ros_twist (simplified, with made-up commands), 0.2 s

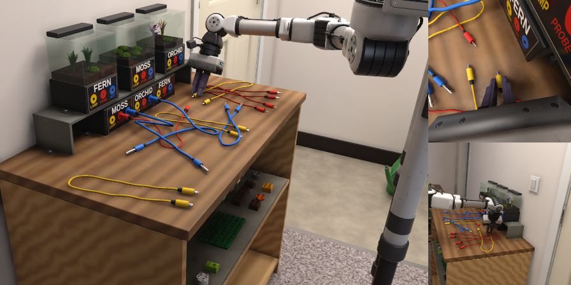R 778 -233 16, 7 46 -89, 99 -17 -1, 12. Camera 166 1032 525, 35 -83 -44, -91 -42 5

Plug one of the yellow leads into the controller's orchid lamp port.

twist: {linear: {x: -0.001, y: 0.002, z: 0.023}, angular: {x: 0.00, y: 0.00, z: 0.00}}
gripper: {position: 0.000}
